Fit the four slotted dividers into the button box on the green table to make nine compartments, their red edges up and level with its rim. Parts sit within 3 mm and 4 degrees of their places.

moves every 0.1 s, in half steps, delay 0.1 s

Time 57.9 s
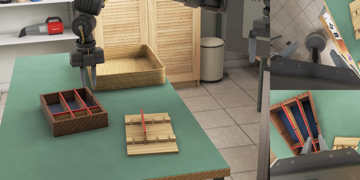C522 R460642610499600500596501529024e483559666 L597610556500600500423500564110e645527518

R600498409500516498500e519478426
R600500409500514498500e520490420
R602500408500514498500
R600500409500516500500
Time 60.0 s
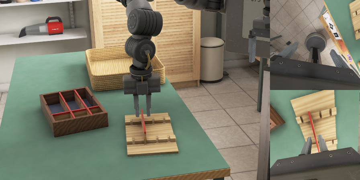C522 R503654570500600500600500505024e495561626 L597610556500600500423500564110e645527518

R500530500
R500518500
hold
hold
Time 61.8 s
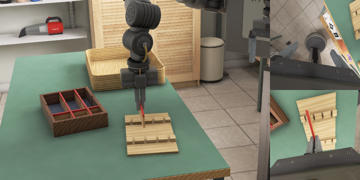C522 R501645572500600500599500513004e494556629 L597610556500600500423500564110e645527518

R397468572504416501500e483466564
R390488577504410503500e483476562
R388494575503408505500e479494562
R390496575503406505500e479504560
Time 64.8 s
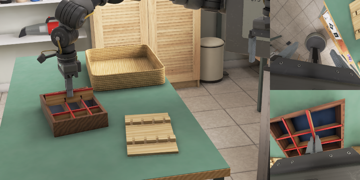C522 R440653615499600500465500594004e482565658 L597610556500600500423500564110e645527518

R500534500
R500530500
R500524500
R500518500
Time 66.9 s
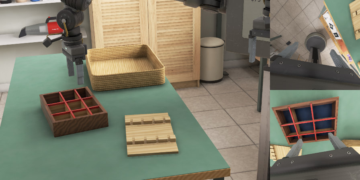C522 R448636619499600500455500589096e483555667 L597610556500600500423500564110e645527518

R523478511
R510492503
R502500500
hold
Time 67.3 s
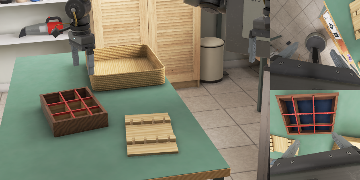C522 R453630621500600500448500585110e485550672 L597610556500600500423500564110e645527518

hold
hold
hold
hold
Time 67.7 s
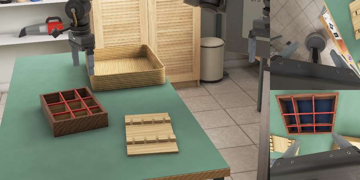C522 R453631621500600500448500585110e485550672 L597610556500600500423500564110e645527518

hold
hold
hold
hold
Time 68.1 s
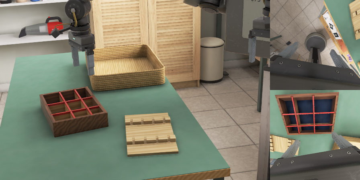C522 R453631621500600500448500585110e485550672 L597610556500600500423500564110e645527518

done
